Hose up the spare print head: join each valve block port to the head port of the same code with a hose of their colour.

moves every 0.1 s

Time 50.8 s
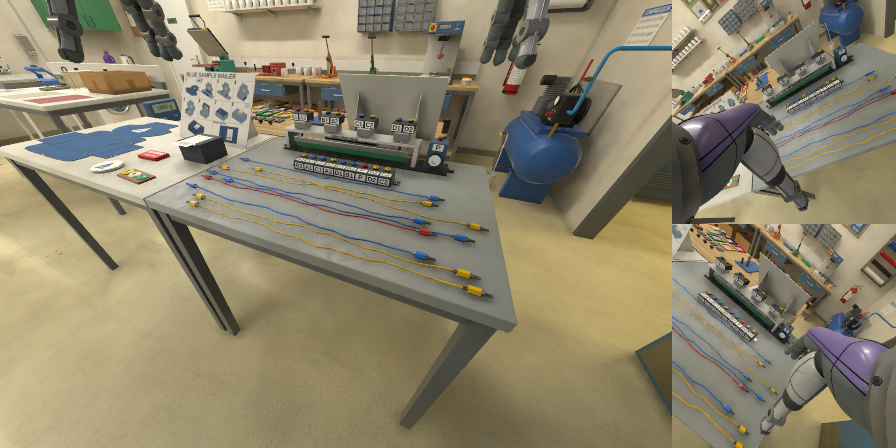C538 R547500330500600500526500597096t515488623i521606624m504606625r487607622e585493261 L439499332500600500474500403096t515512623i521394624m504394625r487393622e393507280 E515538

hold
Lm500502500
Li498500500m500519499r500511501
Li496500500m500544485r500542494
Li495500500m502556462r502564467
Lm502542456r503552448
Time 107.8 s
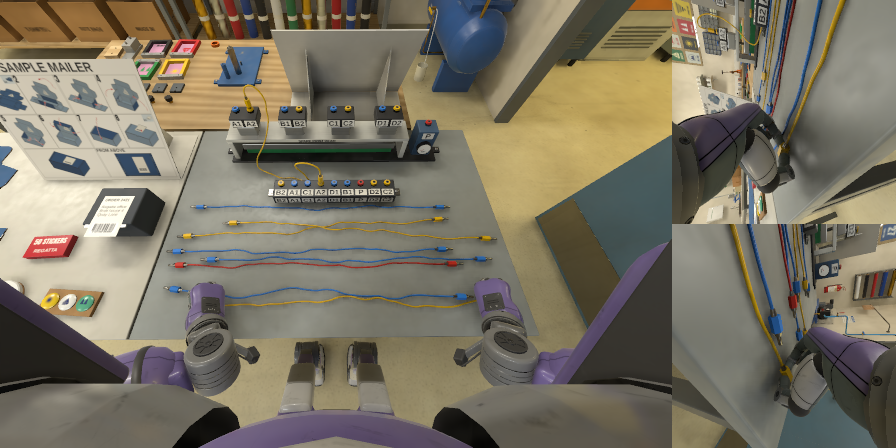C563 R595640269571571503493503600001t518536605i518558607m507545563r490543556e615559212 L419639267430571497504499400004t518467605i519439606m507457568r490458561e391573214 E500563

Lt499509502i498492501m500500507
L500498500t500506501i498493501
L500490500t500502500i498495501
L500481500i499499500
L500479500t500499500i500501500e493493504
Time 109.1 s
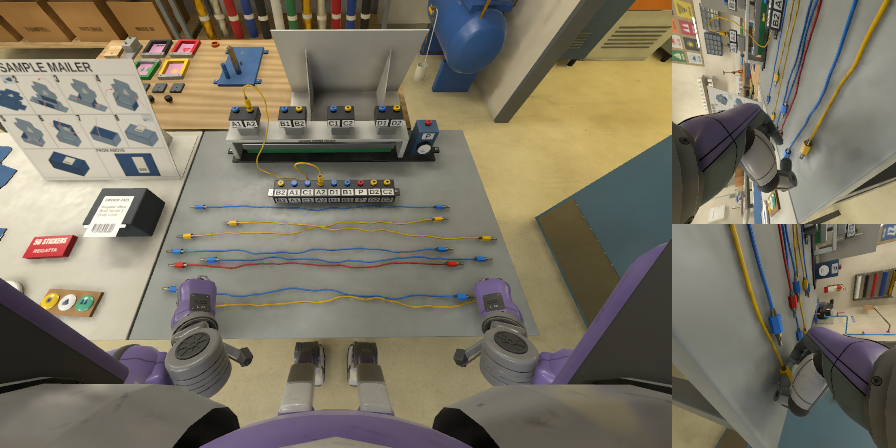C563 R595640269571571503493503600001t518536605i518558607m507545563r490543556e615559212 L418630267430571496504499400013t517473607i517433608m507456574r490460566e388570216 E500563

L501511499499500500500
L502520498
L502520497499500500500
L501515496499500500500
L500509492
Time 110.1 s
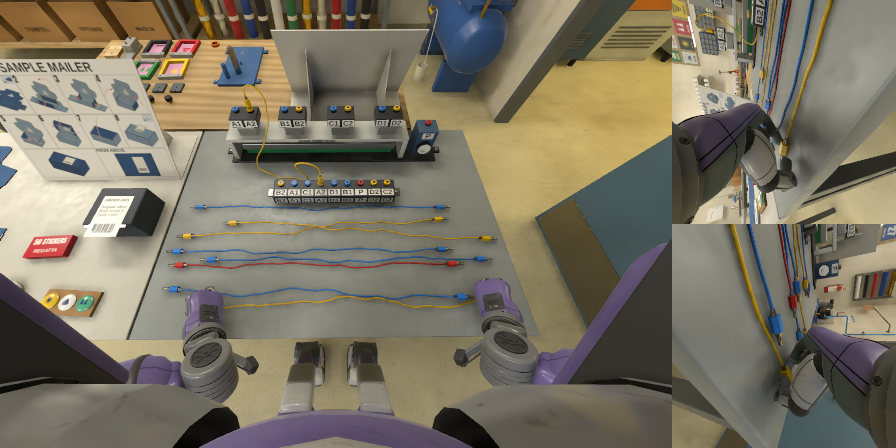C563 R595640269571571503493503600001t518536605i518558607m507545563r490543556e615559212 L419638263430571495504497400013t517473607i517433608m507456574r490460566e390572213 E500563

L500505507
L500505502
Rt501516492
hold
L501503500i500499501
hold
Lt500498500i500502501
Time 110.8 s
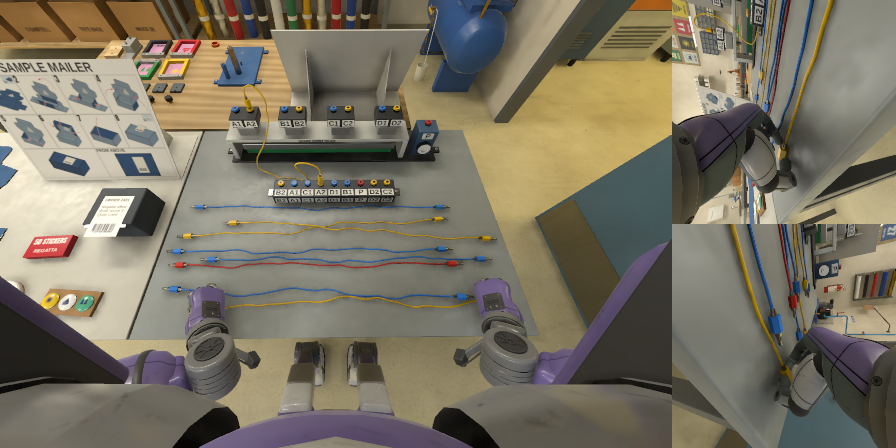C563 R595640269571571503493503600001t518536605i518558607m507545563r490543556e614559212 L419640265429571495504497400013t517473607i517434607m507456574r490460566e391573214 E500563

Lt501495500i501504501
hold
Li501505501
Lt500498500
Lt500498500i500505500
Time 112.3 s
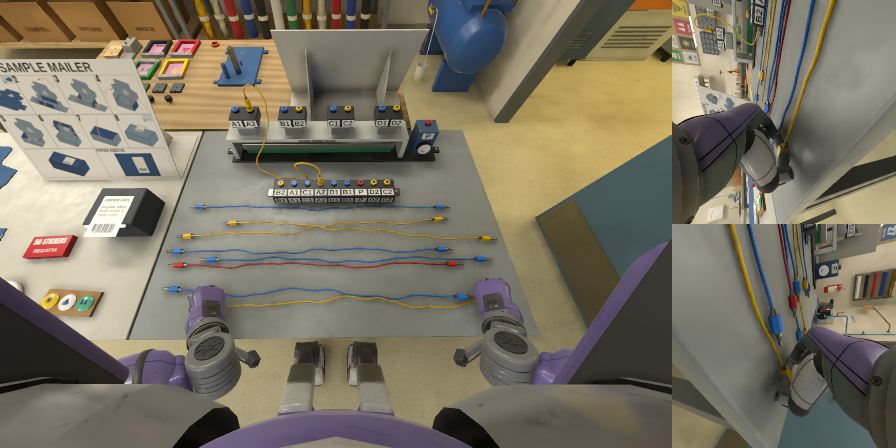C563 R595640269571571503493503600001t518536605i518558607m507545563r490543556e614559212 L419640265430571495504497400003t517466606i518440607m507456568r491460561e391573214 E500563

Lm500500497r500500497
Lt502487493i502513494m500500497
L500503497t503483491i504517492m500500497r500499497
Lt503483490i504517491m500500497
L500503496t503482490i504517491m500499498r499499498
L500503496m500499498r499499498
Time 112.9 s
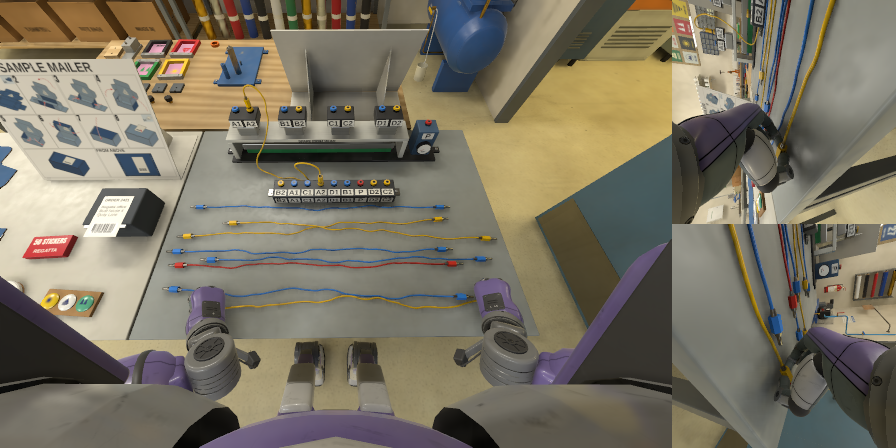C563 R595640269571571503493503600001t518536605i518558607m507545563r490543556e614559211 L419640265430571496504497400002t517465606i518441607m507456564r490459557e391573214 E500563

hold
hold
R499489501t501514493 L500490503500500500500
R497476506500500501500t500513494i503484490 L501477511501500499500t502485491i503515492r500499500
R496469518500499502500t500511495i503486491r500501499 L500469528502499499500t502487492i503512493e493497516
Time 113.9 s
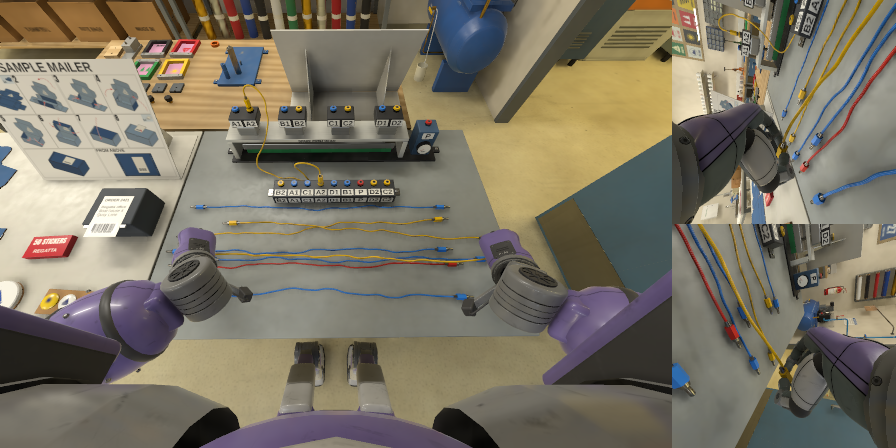C563 R592621289567574502492504600003t517534607i518558607m507546562r490544555e618556223 L418621290433574495507500400002t518465606i519441608m507454562r489457555e389574228 E500563

R491462552499499505500 L493463548504498495500i500504498m500501501e499498531
R490458545498499507500i501495497 L491458543504497494500t500495498e498495529
R489453539498498509500 L491453541505496492500
R488450533497498511500 L492450539506495490500
R487448524496497514500e499494530 L496447535507494488500
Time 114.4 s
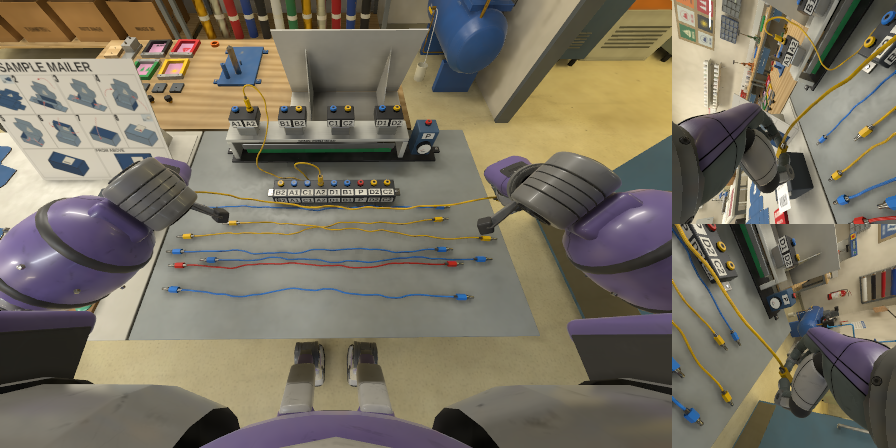C563 R585595316555584501488507599003t517534607i519558607m507545563r490544555e615562239 L414596317445583498514507401002t518465606i518441608m507455563r489457556e389573245 E500563

R486447518496497516500e499490529 L499446532509493486500
R486454523495497518500t501506498i501494497 L505453526510492483500
R486463534495496520500t501505498i501495497 L510463523510491482500
R486474547495496519500 L512475535510491483500
R487485555495497517500 L512485550509492485500
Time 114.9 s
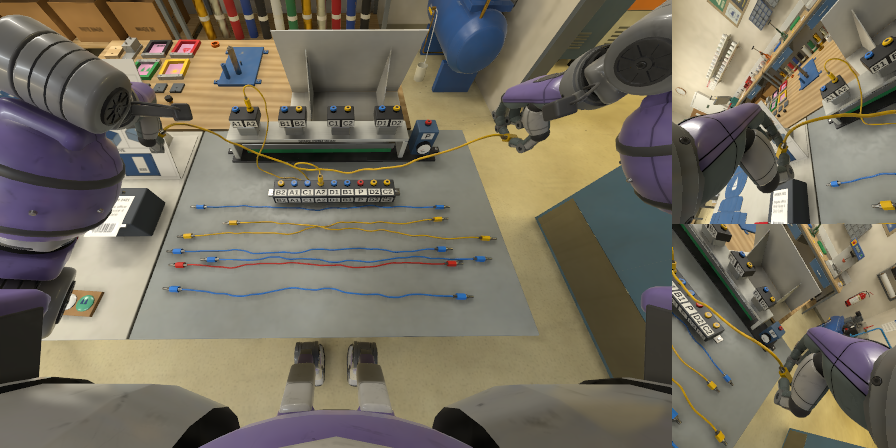C563 R577573332525597495479510597003t517534607i519558607m507545563r490544555e610561261 L418573334473596507533516407002t518465606i518441608m507455563r489457556e398574264 E500563

R487494555496497517500 L512495558509493485500t501495497i501505498
R484500551496497518500t500507497i501493496 L513500560510492484500t501493496i501506497
R471506541496496519500t501508497i502492496 L517504555511491483500t501492496i501507496
R457511532496496519500t501510496i502491495 L520506548511491483500t501491495i501508495
R447513521496497517500t501511495i502490494 L521507537510492485500t501490495i502509495e525505514
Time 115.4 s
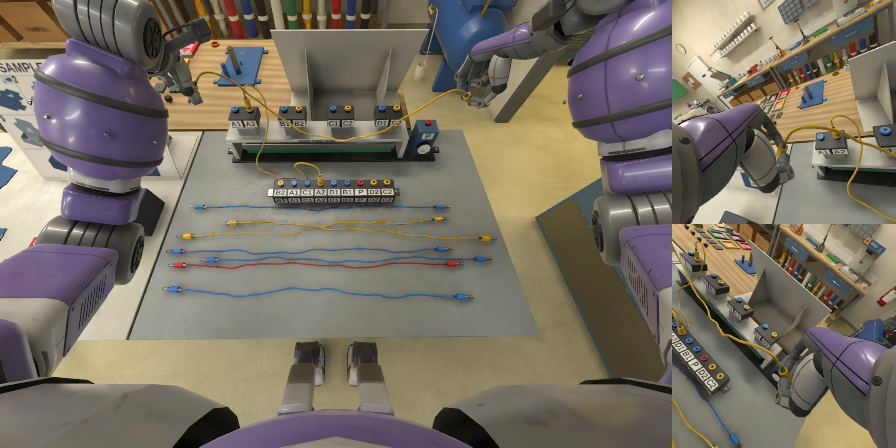C563 R565573355495599487469511594002t517534607i519558607m507545563r490544555e594562281 L427572362498598519550518415002t518465606i518441607m507455563r489457556e414576279 E500563

R441513512496498515500t501512494i501489493 L521506528509493486500t501488493i502511494e521506509
R439512505497498513500t501509495i502491494 L521505519508494488500e519507505
R438512501497498512500t500505498i501494497 L520503515508494489500
R439511499498499511500t500504498i501495497 L520503511507495490500t501489494i502510495
R438511498498499510500 L519503509506495491500t501493497i501506497
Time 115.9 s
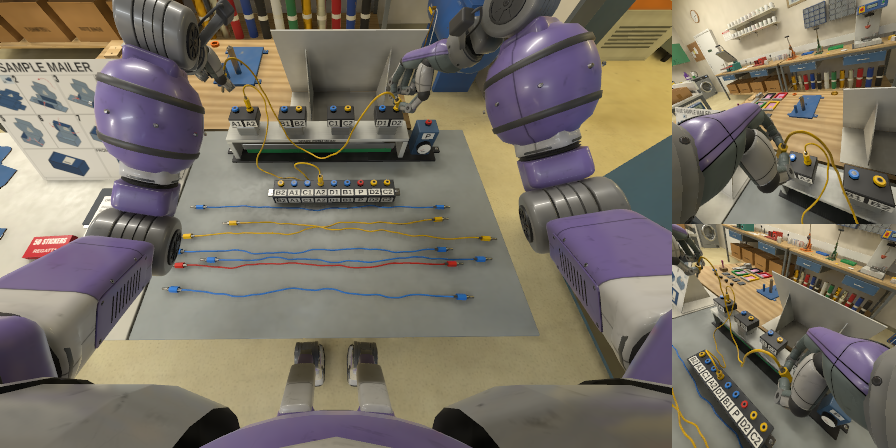C563 R528580359469593479462508592002t517534606i519558607m507545563r490544555e577569287 L440574375519591535565515425002t518465606i518441607m507455563r489457556e425579283 E500563

R437512496497498510500 L518503508505495492500t501494498i501505498
R439512496497498509500t501505498 L518504507505495492500
R439515496498499509500 L519505508505496491500
R439517496498499510500e475508501 L519505509505496491500
R441521496498498510500e487500503 L518507510505496491500
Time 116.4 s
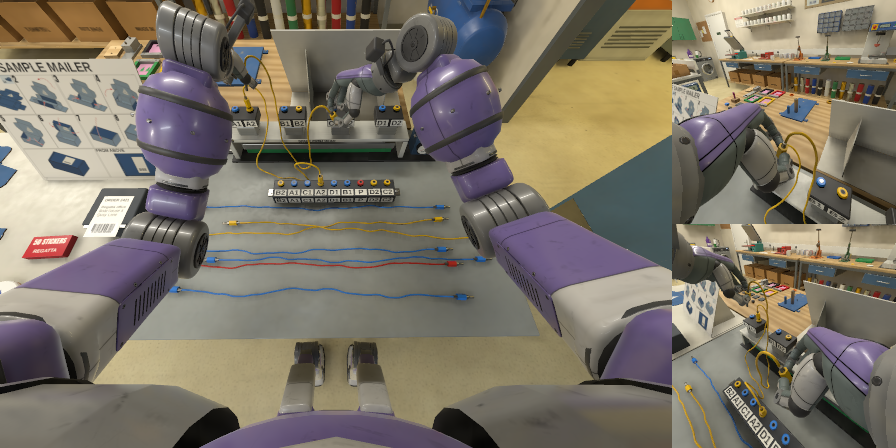C563 R494587357454585473458506590003t518534606i519558607m507545563r490544555e561575289 L451576380530584546573510433002t518465607i518441608m507455563r489457556e434582283 E500563

R442525497498498510500t500507497i501494496e486499504 L520510512506495491500e509503499
R446531498497499510500t500508497i501493496e476505500 L519512514505495491500e500499501
R449537499497499510500t501510496i502491495 L518515516505495491500e498497503
R456540500498499510500t501511495i502490495 L516516517505496492500e501497503
R464542500499499509500t501512495i502489494 L514517517505497493500t500494496i501506497e501497504
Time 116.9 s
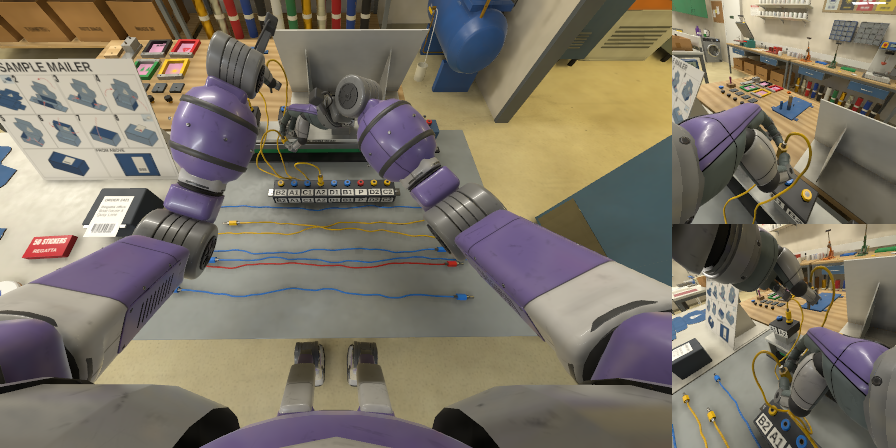C563 R465603356441573467454502589002t517535606i519558607m507545563r490544555e546577289 L461583389538573556580504440002t518465607i518441608m507455563r489457556e437582283 E500563

R473539500499499507500e475500499 L512516515504497494500t500495497e502497504
R482531501499499505500e484494504 L508514512503498495500t500494497e502497504
R493517503t501511494e493494504 L504507507e501498502
R499507501 L501503502t501494497e500499501
Rt501509495i502490494 L500499500500500500500e500499501
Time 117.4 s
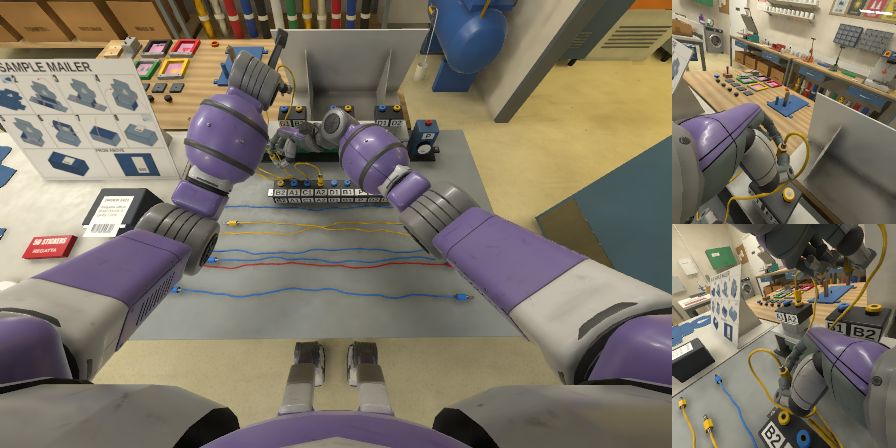C563 R456616356436568465452500588002t517535606i518558607m507545563r490544555e538576290 L465588394542568560582501443002t518466606i518441608m507455563r489457556e437581285 E500563

Rt500505497i501494496
Rt500504498i501495497
L500500500
hold
hold
hold
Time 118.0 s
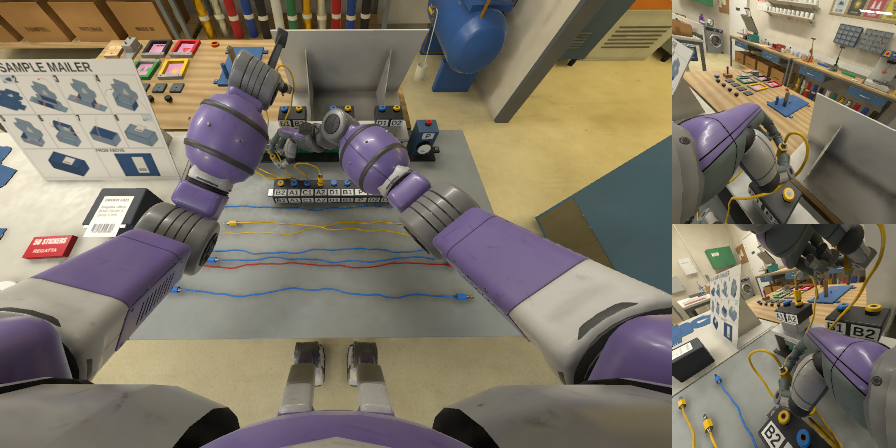C563 R456616357436568465452500588002t517534606i518558607m507545563r490544555e538576290 L465588394542568560582500443002t518466606i518442608m507455563r489457556e437581285 E500563

R502504491498501505500 L511504498499500501500e501498502
R504508482497501510500 L522508496499500502500e503496504
R505512480497500510500t501506498 L523510496499499503500e502496505
R504511485498500508500t501505498 L517511497e500496504
R502512491498500505500t501506497i501495498 L509512498499500501500e500499502
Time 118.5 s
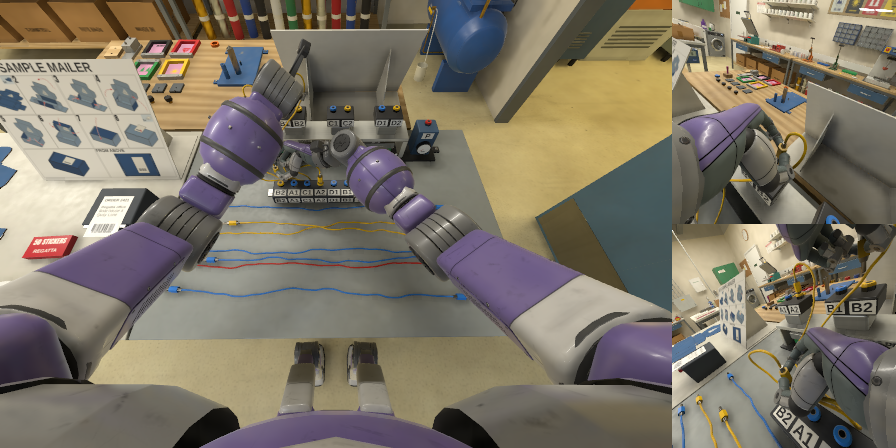C563 R457620349427558463453497588002t518534607i518558607m507545563r490544555e542584283 L473592392539570560582502443002t518466606i518442608m507455563r489457556e438579287 E500563

R500509497 L504509499
R500510498t501507497i501494498 L502509500
R501507500500500501500t501509496i501493497 L501507500
R500504500t501507497i501494497 L500505500
R500502500t500506497i501495497
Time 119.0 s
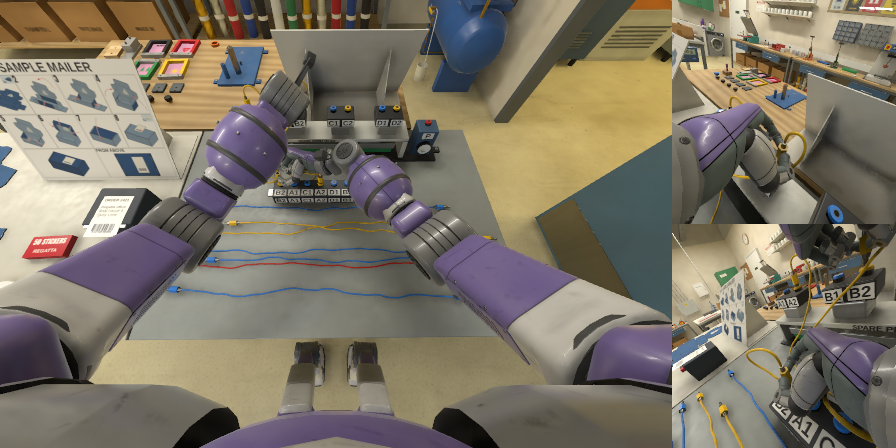C563 R457624348426556463453497588002t518535606i518558607m507545563r490544555e540584282 L475596392539571559582502443002t518466606i518442608m507455563r489457556e438580286 E500563

Rt500507497i501493497 Lt500494497
Rt500509496i501492496 Lt500492496i501507496
Rt501510495i502491496 Lt500491496i501508496
Rt501511494i502490495 Lt501490495i502509495
Rt501512493i502489494 Lt501489494i502511494
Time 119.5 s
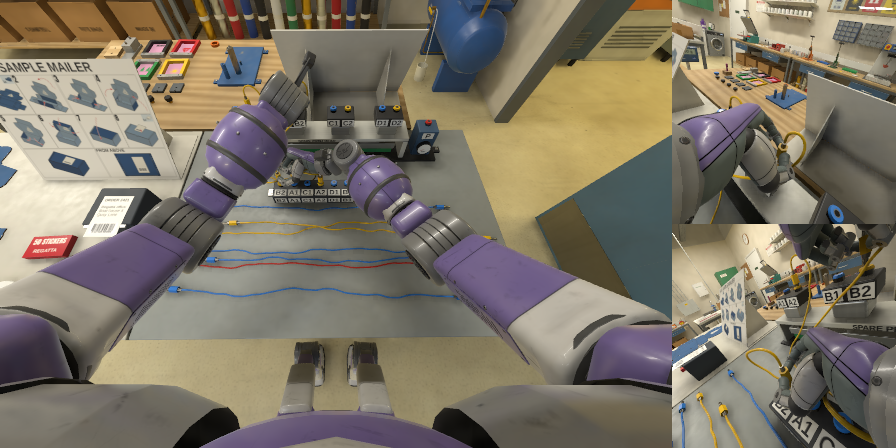C563 R458624348426556463453497588002t518535606i519558607m507545563r490544555e540584282 L475596392539571559582502443002t518466606i518442607m507455563r489457556e438580286 E500563

Rt501513493 Lt501487493i502512494
Ri502488494
R500498499
R500495499
Rt501511494i502490494
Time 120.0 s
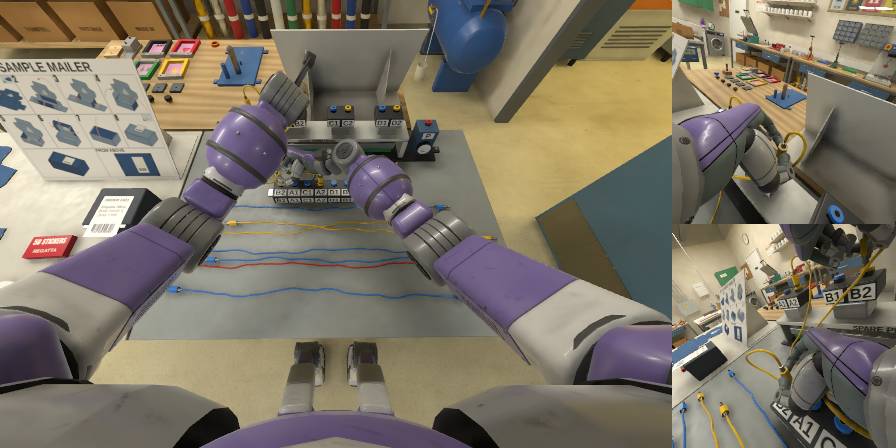C563 R457623348426556463453497588001t518535606i518558608m507545563r490544555e541584282 L475596392539571559582502443002t518466606i518442608m507455563r489457556e438580286 E500563

R499499500t501507497i502493497
R499502500t500506497i501494497
R499504500
R500504500
hold
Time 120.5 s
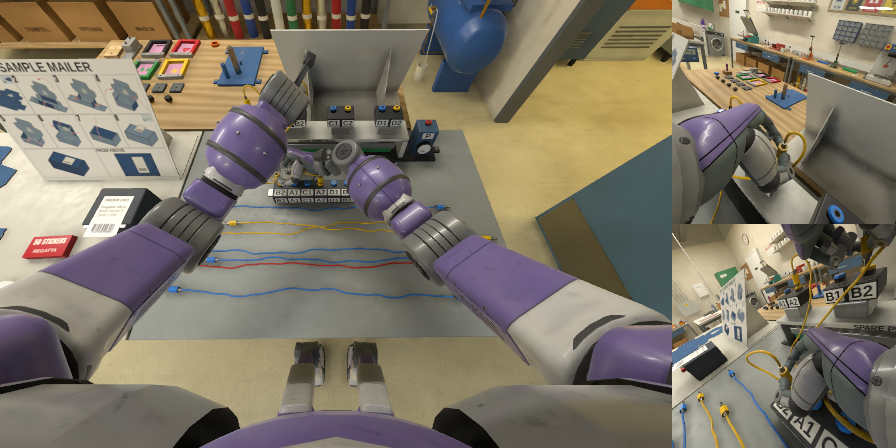C563 R457624348426556463453497588002t517535606i518558608m507545563r490544555e540584282 L475596392539571559582502443002t518466606i518442608m507455563r489457556e438580286 E500563

Rt501507497
Rt501508496i501493496
Rt501510495i502491495
Rt501511495i502490495
Rt501512494i502489494
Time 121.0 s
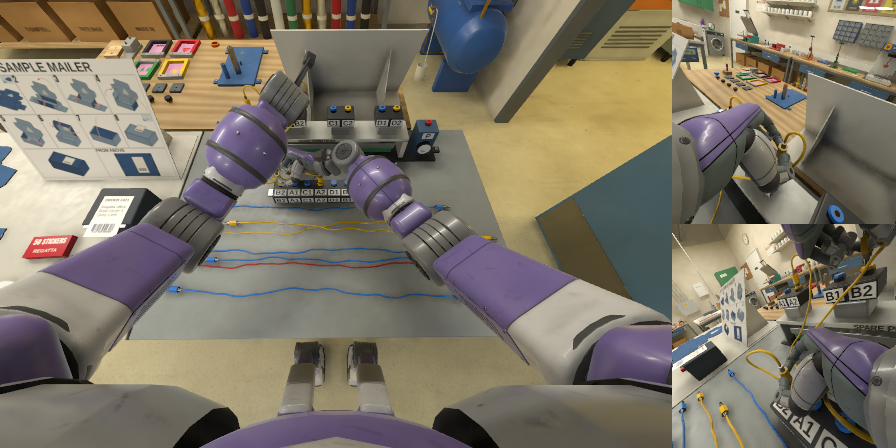C563 R457624348426556463453497588002t517535606i519558608m507545563r490544555e540584282 L475596392539571559582502443002t518466606i518442608m507455563r489457556e438580286 E500563

Rt501513493i502488493
Rt502516491i503486491r500499501 Lt501484491i503515491
R501502500t503523485i505479485m500500501 L500502500t503477484i505521485m500500501
R501503499t504526482i506477482 L501503500t503474482i505524483
R501504499 L501504500i505524482
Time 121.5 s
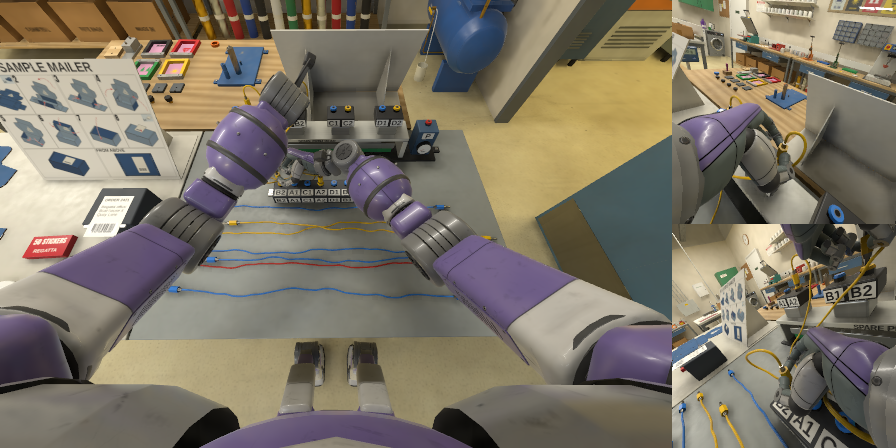C563 R457624348426556463453497588001t518536606i518558608m507545563r490543556e540584282 L475596392539570559582502443002t518465607i519442608m507455564r489457556e439580286 E500563

R502505498i506476482m500500499 L502505500t503474481m500500499
Lt503473481
hold
hold
hold
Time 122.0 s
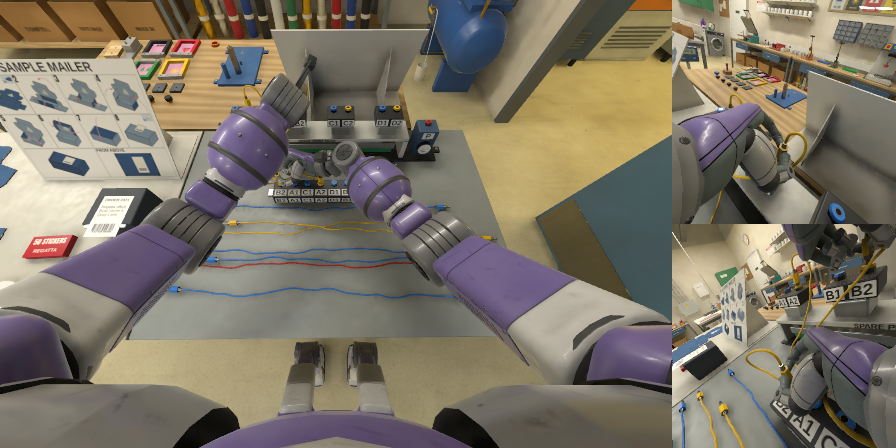C563 R457624348426556463453497588000t518537606i518558608m507545562r490543556e540584282 L475597392539571559582502443001t518465607i519442608m507455563r489457556e439580286 E500563

hold
hold
hold
hold
hold
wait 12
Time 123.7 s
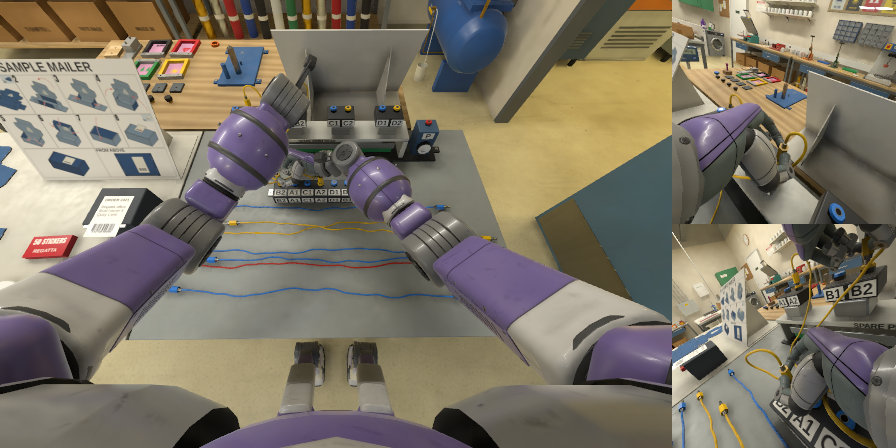C563 R457624348426556463453497588000t518537606i518558608m507545562r490543556e540584282 L475597392539571559582502443001t518465607i519442608m507455563r489457556e439580286 E500563

hold
hold
hold
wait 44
R502505499 L501504500
R502507499 L501506500
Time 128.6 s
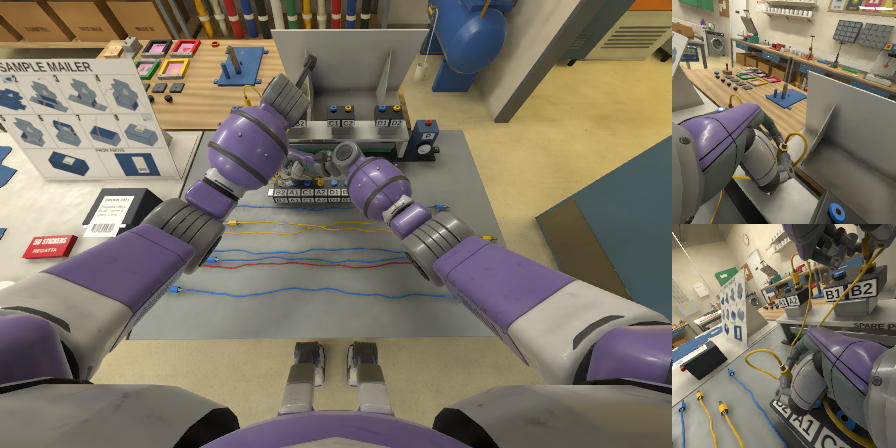C563 R457625348426556463453496588000t518537605i518558608m507545562r490543556e540584282 L475597392539571559582502443001t518465607i519442608m507455563r489457556e439580286 E500563

R502509499e501498502 L501508500
R502509499e502498503 L501509500
Re501500501 L501509500
R502508499
hold
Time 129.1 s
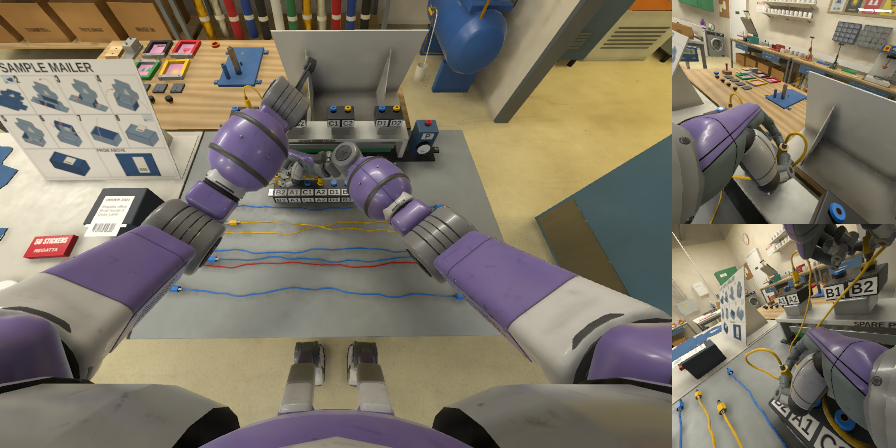C563 R457626349426557463453496588000t519537605i518558608m507545562r490543556e540583284 L475598393539570560582503443001t518465607i519442608m507455563r489457556e439581286 E500563

hold
hold
hold
hold
hold
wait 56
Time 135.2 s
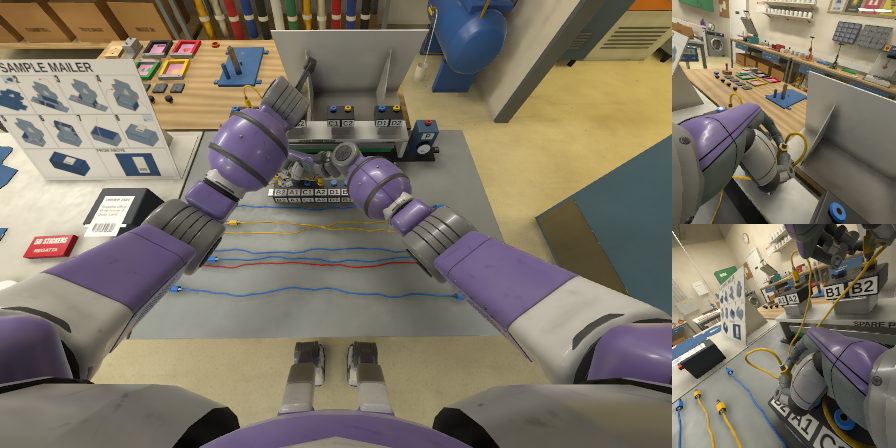C563 R457626349426557463453497588000t519537605i518558608m507545562r490543556e540583283 L475598393539570560582503443001t518465607i519442608m507455563r489457556e439581286 E500563

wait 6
L501507500
L502507499
L502507501
L501508502
L500508502
L498508501
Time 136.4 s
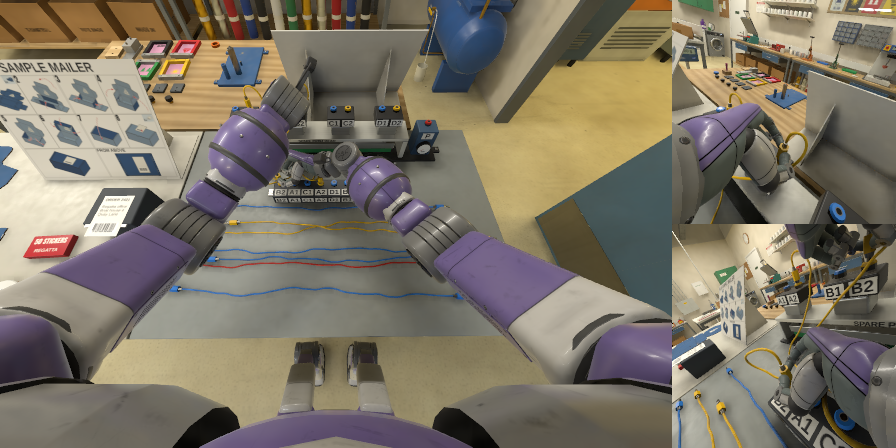C563 R457626349426557463453496588000t519537605i518558608m507545562r490543556e540583284 L475598393539570560582503443001t518465607i519442608m507455563r489457556e439581286 E500563

L498508500
L499508498
L500508499
L501509501
hold
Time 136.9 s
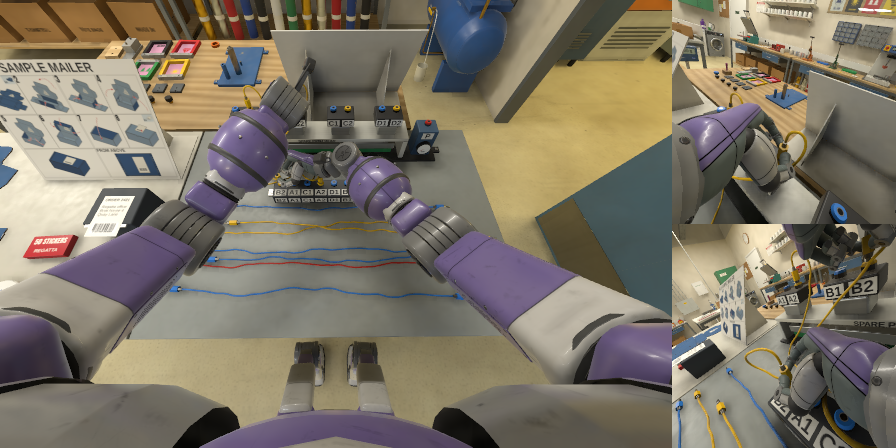C563 R457626349426557463453496588000t519537605i518558608m507545562r490543556e540583283 L474598393539570560582503443001t519465607i519442608m507455563r489457556e439581286 E500563

hold
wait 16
Rt503525483i506475481 L501508500t502473480i505525481
R501503499t502522486i505478484m500500501 L501504500t502476483i505522484m500500501r500501501
R500500500500500500500t500510495i502489492m500499505r500499504 L500501500500500500500t500488494i502511493m500501505r500502504
Rt499497501i500503498m500501508r500498508 L500500500t499501499i500497499m499499508r500502508
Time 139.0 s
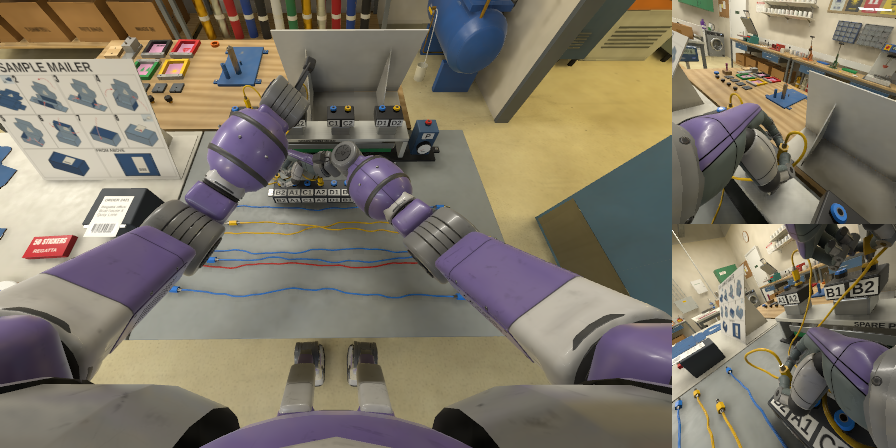C563 R457626348427558463453497588000t518536606i518558608m507544565r490542558e541583283 L474598392539570559582503443001t519465607i519442608m507456565r490458558e439581285 E500563

R500500500t499492501i499507499m500499510r500499507 Lt499507500i499493500m499501510r500500507
R500498500t499491501i499508500r500499506 Lt498508500i498492500r500501506
R500497500t499492501i499506501 Lt498507500i498494500m500501504
Rt500497500i500502500 Lt499502500i499498500
R500500499t500501500
Ri500499500 Li500501500
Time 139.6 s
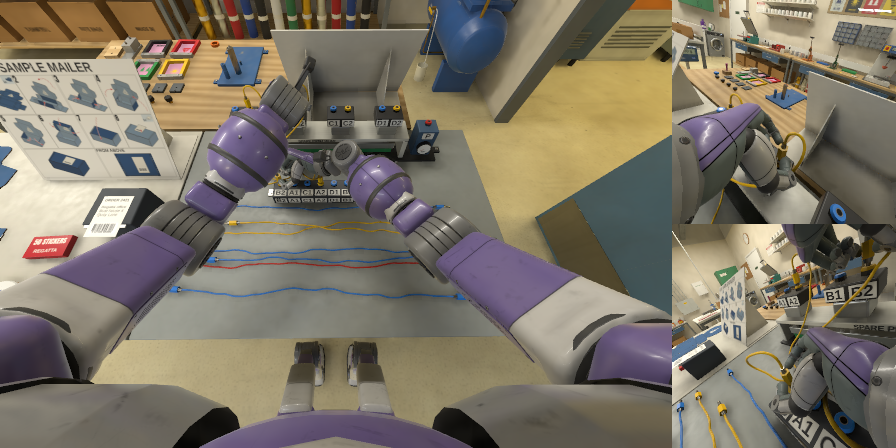C563 R457624348426557463453496588012t517528607i518566607m507543574r490540566e541584283 L474598392539570560582503443012t517472607i517434608m506457574r490460566e439581285 E500563

hold
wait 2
L500502500
R500502499 L500503500
hold
hold
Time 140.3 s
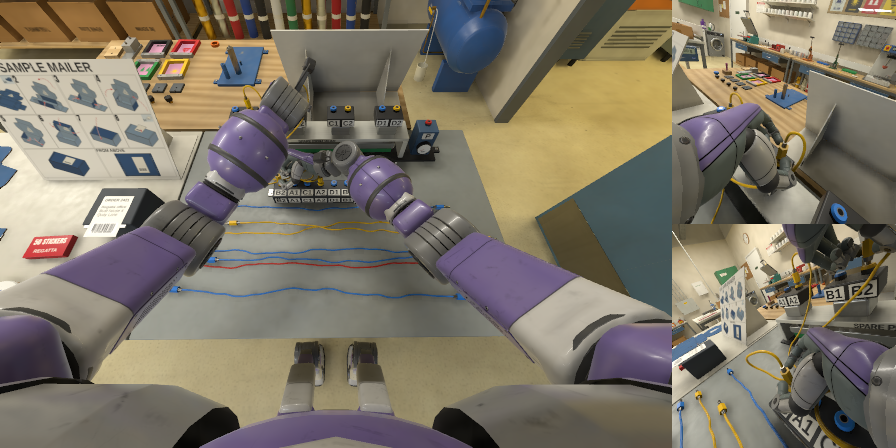C563 R457625348426557463453496588011t517529607i517566608m507543574r490540566e541584283 L474598392539570560582503443012t517472607i517434608m506457574r490460566e439581285 E500563

hold
hold
hold
R500489500502500492500t500504500i500495500 L500489500500500498500t500495499i500505500
R501480501504500485500 L500479500500500496500
R501486501503500489500i500495500 L500484500i501505500
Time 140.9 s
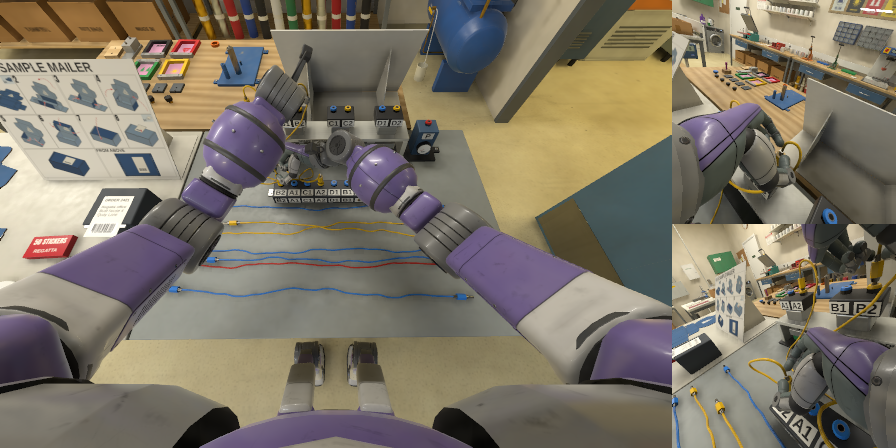C563 R458620349435567466453499588006t517532607i518562608m507543574r490540566e545582285 L475593392542568560582500443006t517468606i518438608m506457574r490460566e438580286 E500563

R501498500t500502500i500495500 L500497500500500499500i501505500e496498501
R500503500t500502500 L500503500
R500503500t500502500i500498500 L500503500t500499501
R499504500t500503500 L500505500t501498501
R500506500t501503497i501495497 L500506500t501499500
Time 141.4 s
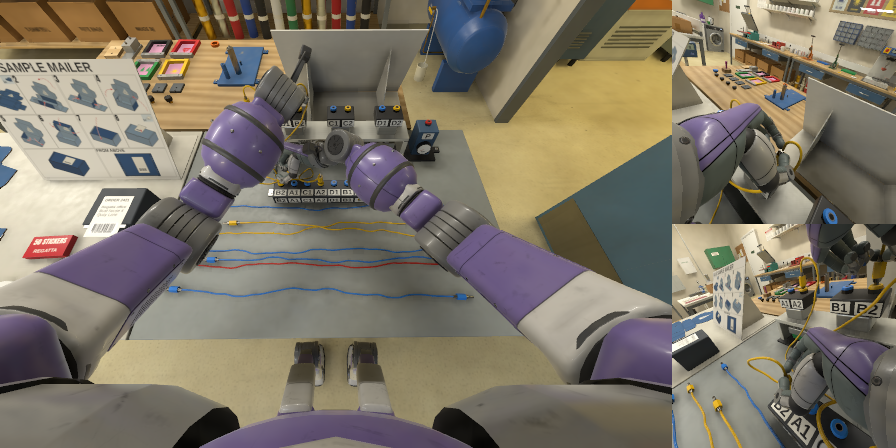C563 R458621348436568465453500588001t517535607i518558608m507543574r490540566e546582285 L474594392542568560582500443002t517466607i519442608m506457574r490460566e437580286 E500563

R500508500t500500499i500499500 L500507500t501496497i501506497m500500499r500500499
R500510499t501502498i501497499 L501510500t501490494i502511494m500500497r500500497
R501513499t501508496i501493497m500500497r500500497 L501513500t501486492i502514493
R502516499t501513494i502489495 L500515500i502512494m500500497r500500497
Rt501513493m500500497r500500497 L499515501i501511496m500500497r500500497
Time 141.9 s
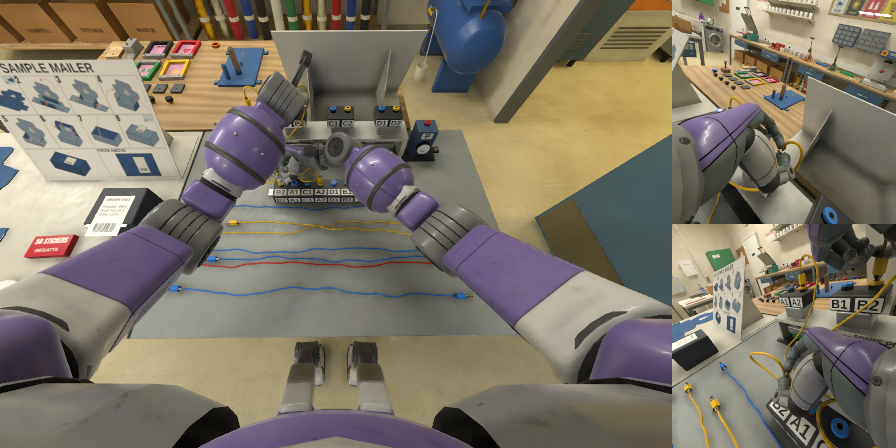C563 R457623350435568466453499588001t519534606i520555605m507543572r490541563e544582286 L475595393542567561582501443000t518466606i520445605m506457571r490460563e438581286 E500563

R501513498t500514492m500500497r500500497 Lt501488493i501509496m500500497
Rt500513493i500491497m500500497 L501513499t499490494i501508498m500500497r500499497
Ri499492497m500500497r500500497 Lt499494498i501505500m500500497r500499497
Rt500512494i500493498m500500497r500501497 Lt498497499i500503501m500500497
Rm500500497 Lt498498500i500502502m500500497r500499497
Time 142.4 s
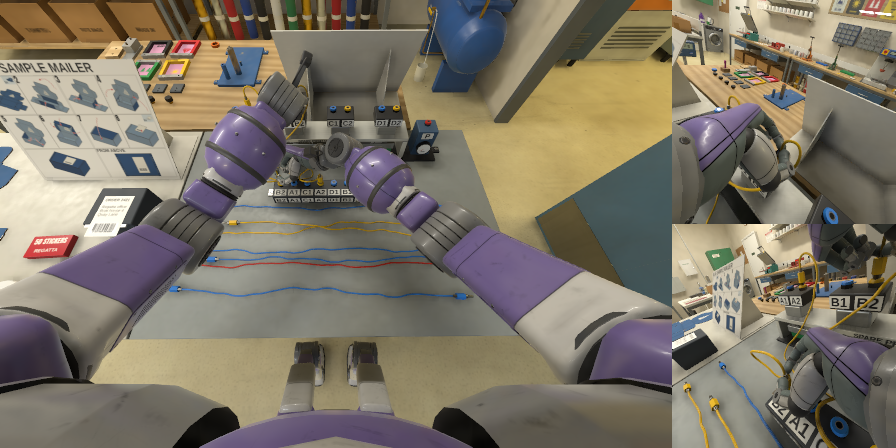C563 R457624349435568466453499588001t519534607i519555604m507544567r490541559e544582285 L475595394542567561582500443000t520462605i520447604m506457566r490459558e438580286 E500563

Rt500511494m500500497r500501497 Lt498499500i499501502
Rm500500497r500501498 Lt498500500i499500502m500499499r500499500
R500509498 Lt498500500m500499501r500500502
R500505498 Lt498500500m500500503r500501503
R500501499m500502499r500501499 Lt498500500i499499502m500500504r500501504
